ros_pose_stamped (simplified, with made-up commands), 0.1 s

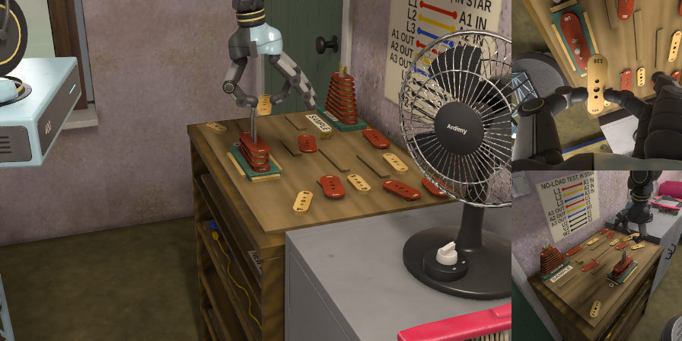R 549 294 185, 15 -2 -99, 98 -14 15, 23, tips 0 -26 158, 30 101 173, 0 21 160, -30 100 174. Camera 443 -1026 642, 6 90 -42, 100 -7 -1
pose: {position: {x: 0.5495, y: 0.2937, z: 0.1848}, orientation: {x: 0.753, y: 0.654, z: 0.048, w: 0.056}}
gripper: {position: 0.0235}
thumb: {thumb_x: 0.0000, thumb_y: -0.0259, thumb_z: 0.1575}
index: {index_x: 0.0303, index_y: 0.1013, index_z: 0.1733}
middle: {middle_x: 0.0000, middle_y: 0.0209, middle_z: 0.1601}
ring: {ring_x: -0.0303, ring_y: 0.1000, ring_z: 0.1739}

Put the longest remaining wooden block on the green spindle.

pose: {position: {x: 0.5406, y: 0.3214, z: 0.1910}, orientation: {x: 0.694, y: 0.716, z: 0.053, w: 0.052}}
gripper: {position: 0.0090}
thumb: {thumb_x: 0.0000, thumb_y: -0.0236, thumb_z: 0.1568}
index: {index_x: 0.0303, index_y: 0.1009, index_z: 0.1735}
middle: {middle_x: 0.0000, middle_y: 0.0167, middle_z: 0.1581}
ring: {ring_x: -0.0303, ring_y: 0.1002, ring_z: 0.1739}
